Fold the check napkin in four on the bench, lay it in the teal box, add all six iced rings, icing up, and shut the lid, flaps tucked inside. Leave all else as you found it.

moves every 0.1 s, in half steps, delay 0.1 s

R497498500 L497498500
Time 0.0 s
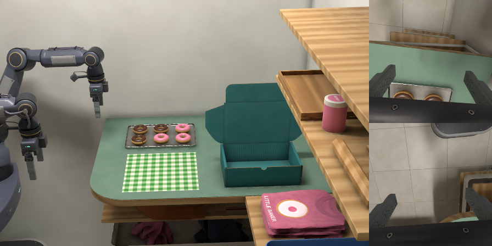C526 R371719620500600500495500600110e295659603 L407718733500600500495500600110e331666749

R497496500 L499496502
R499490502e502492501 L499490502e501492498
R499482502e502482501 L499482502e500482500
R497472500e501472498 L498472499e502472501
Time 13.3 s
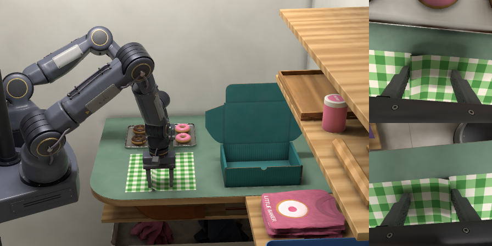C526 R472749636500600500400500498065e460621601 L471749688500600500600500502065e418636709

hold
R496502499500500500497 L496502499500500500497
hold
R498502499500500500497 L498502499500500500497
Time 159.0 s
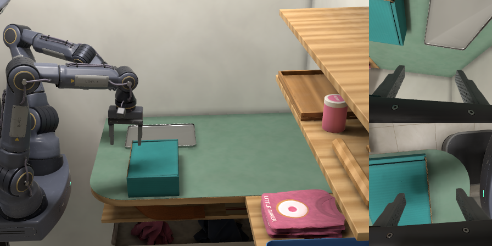C526 R445704633493600499400493498080e377631608 L444692709569572505491502600081e334640741

hold
hold
hold
hold
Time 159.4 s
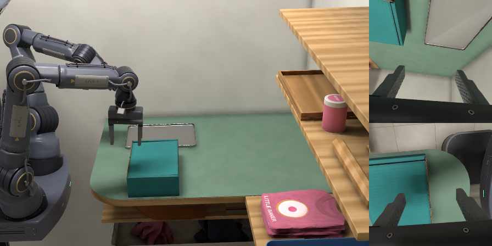C526 R445704633493600499400493498080e377631608 L444692709569572505491502600081e334640741

hold
hold
hold
hold
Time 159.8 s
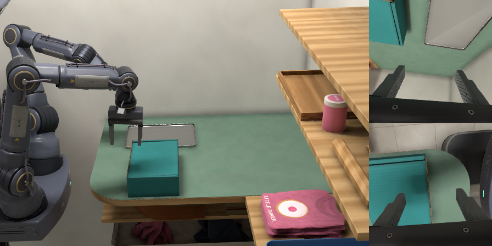C526 R445704633493600499400493498080e377631608 L444692709569572505491502600081e334640741

done
